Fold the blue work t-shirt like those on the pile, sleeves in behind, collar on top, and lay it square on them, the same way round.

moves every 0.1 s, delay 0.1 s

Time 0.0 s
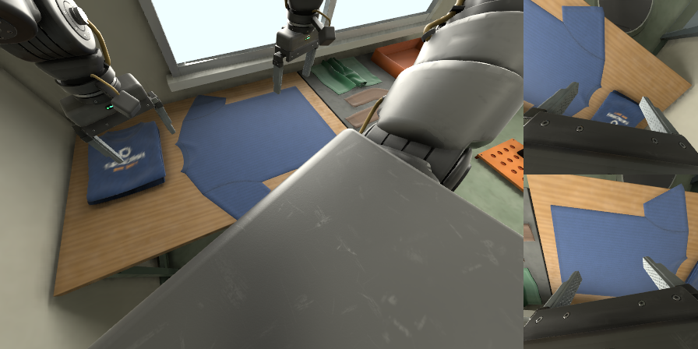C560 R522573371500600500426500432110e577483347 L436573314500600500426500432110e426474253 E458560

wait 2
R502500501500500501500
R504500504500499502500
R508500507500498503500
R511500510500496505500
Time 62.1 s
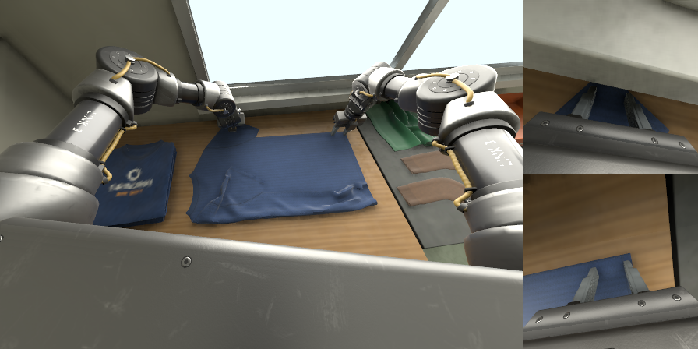C560 R588648392499599515600500509046e592553324 L466647407491578562599500513050e428553340 E506560

hold
R500501501 L500501501
R501502502 L499502501
R500503503 L499503501
R500503504 L498504501
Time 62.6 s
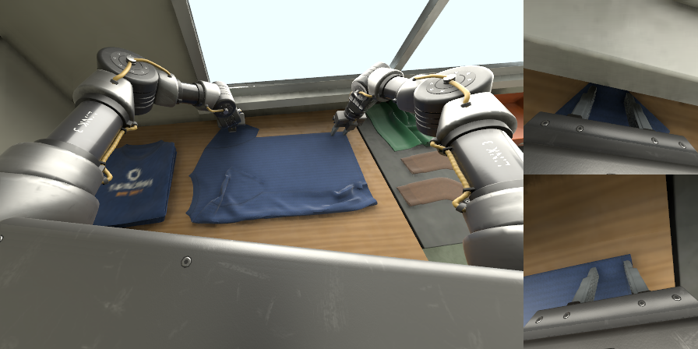C560 R588648392499599515600500509046e592553324 L466647407491578562599500513050e429554340 E506560

R500503503 L499504501
R501503502 L499504501
Re498507500
R501503501
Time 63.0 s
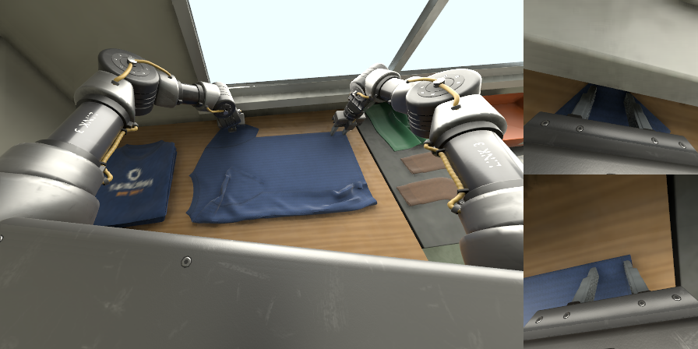C560 R588649394499599515600500509046e589555325 L466647408492577563599500514050e429554341 E506560

hold
hold
R500503501
R500503501500500500492 L499504501499500500490
R499503501 L499504501499500500490
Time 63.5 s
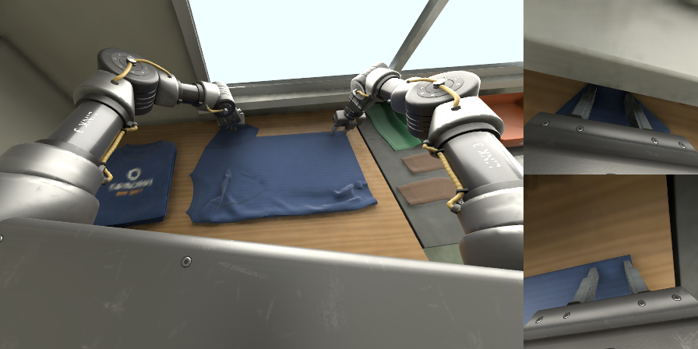C560 R588648394499599515600500509046e589556325 L466647408492577563599500514050e429554341 E506560

R497503501500500500490 L499504501499500500490
R496503500 L500503500499500500492
R496503500500500500493 L500503500499500500490
R496503500
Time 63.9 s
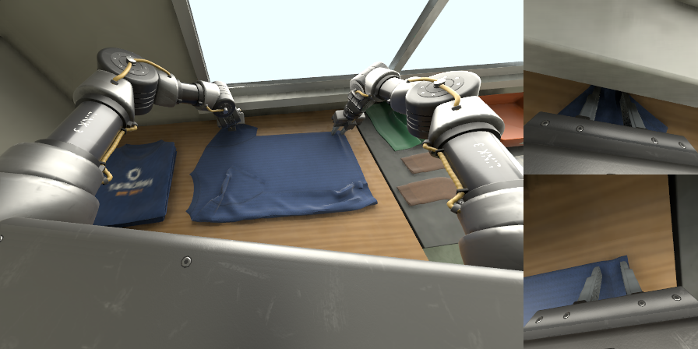C560 R587648394499599515600500509028e589556325 L466647408492578562599500514031e429554341 E506560

R497503500500500500495 L500503500500500500492
R496503500
R497503500500499500494 L500503500500500500494
R496503500
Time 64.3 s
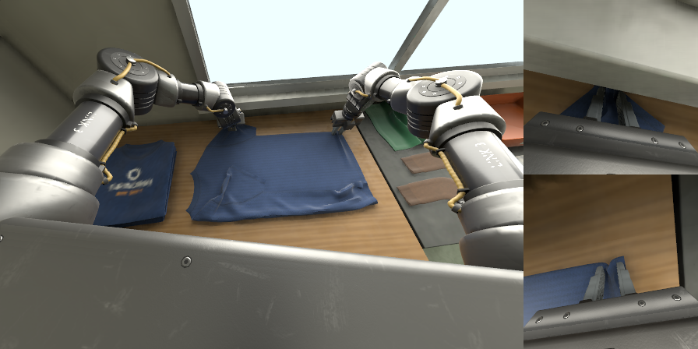C560 R586648394499599515600499509017e589556325 L466647408492577563599500514018e428554340 E506560

R497503500499500501494 L500503500499500501494
R496503500
R496503499500500500494 L501503501499500500494
R495503499500500500494 L500503501500500500494
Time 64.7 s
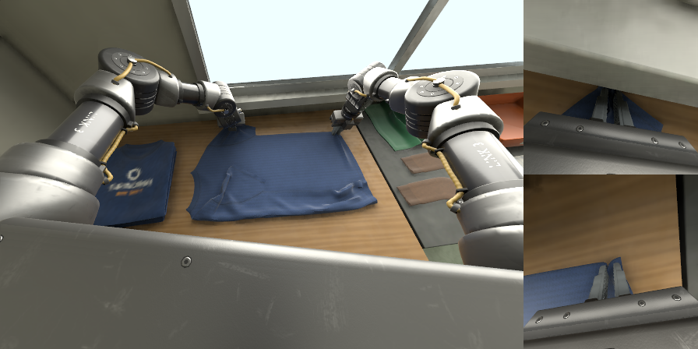C560 R585648394498599515600500509006e588556325 L466647408491578563599500514005e429554340 E506560

R496503499500500500500 L500503500
R497503500
hold
hold
hold
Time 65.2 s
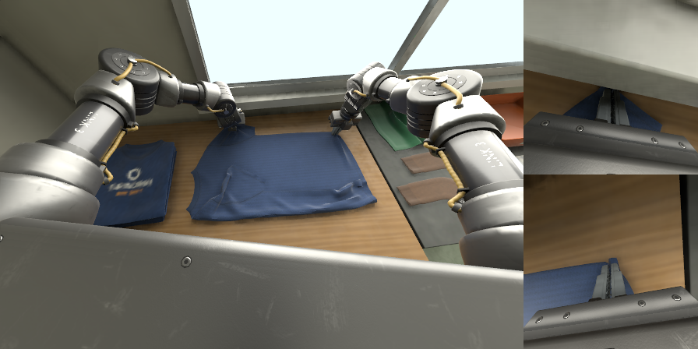C560 R584648393499599515600500509004e589555325 L466647408491577563599500514003e429554340 E506560

hold
R499502500501500500500 L500501498
R500502499502500500500 L501498494
R500501499503500501500 L502492489
R501499498505500501500 L502487485
R501498497507500501500 L503482480
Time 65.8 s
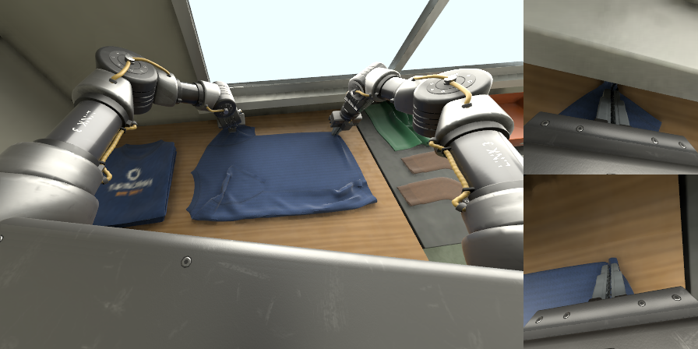C560 R584648393499598517600500509004e592554324 L466646405491577563599500514003e428553340 E506560

R502496496508500501500 L503480476
R502495496509500501500 L503477474e495480500
R502493496510500501500 L503477474
R501493496510500501500 L504478474
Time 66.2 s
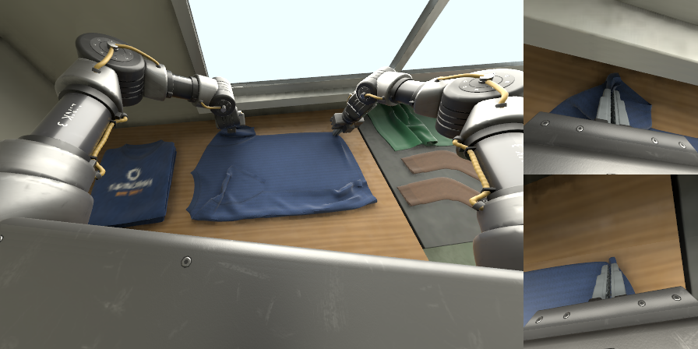C560 R584647392498596527600500509004e603552320 L467638397491577563599500514003e425547340 E506560

R501493495510500501500 L504479474
R501493493510500501500 L503478475
R502491491511500501500 L503479474
R503489488512500501500 L503478474500500500500
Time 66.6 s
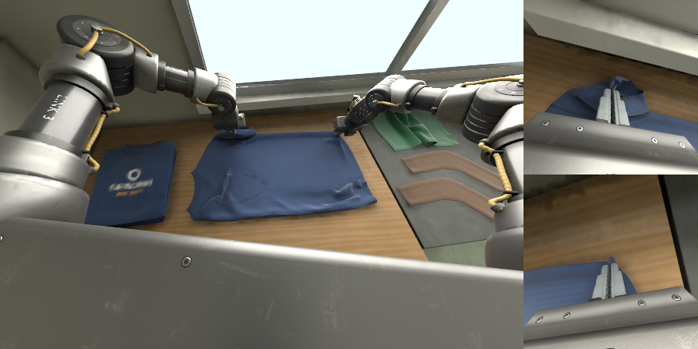C560 R585645390497592540600499509004e614551315 L469630387491577563599500514003e424540340 E506560

R503487485512500502500 L504477473501500500500e510478499
R503486482513500502500 L504476472e518469498
R503486481513500502500 L504477471501500501500e527461496
R504488480513500501500 L504480471501500501500e530461494
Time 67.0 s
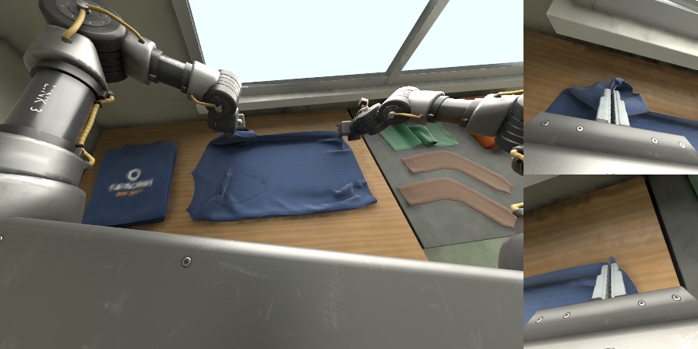C560 R586640384495584554600500509004e626550307 L470622377492577564599499513003e427532339 E506560

R504489481512500501500 L504482472e533464492
R503491482512500501500 L503487474501499500500e532471492
R502494484511499501500 L502491476501499500500e532479492
R502500484511499501500 L502499477501500501500e533487493
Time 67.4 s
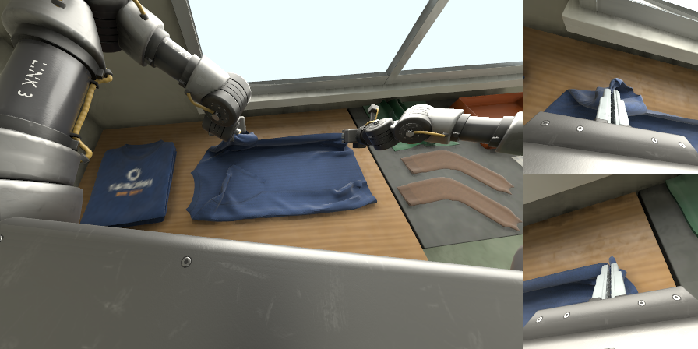C560 R587635377494574567600500509004e636551297 L472614366492576565599500513003e439518337 E506560

R503503486510500501500 L503505478501500501500e535492494
R503508486510500501500 L503512478e539501494
R502509486510500501500 L504516477501500500500e544506493
R502513486510500501500 L503521478e546511492
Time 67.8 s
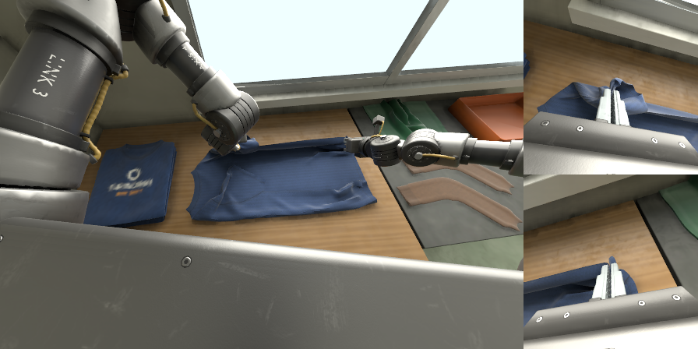C560 R588636372493564576600500509004e642556290 L473615357491574566599500513003e452515335 E506560

R502512487509500501500 L502522479501500501500
R503513488508500501500 L502522482
R502511490507500501500 L502520484
R501509493506500501500 L501515488
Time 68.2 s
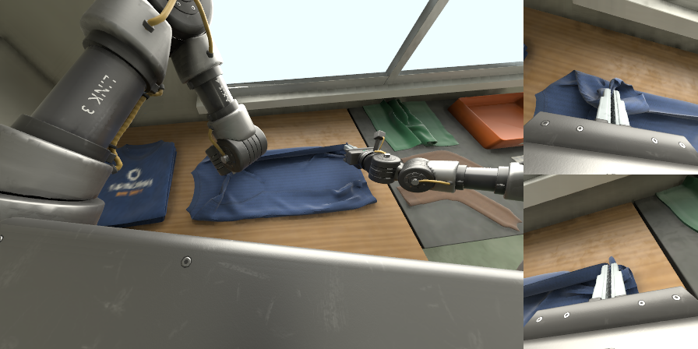C560 R589641366492555583600500509004e643565284 L474624349491574567599500513003e468521332 E506560

R501506496504500500500 L500510492501500500500
L500506495
R500502499501500500500
L500500500
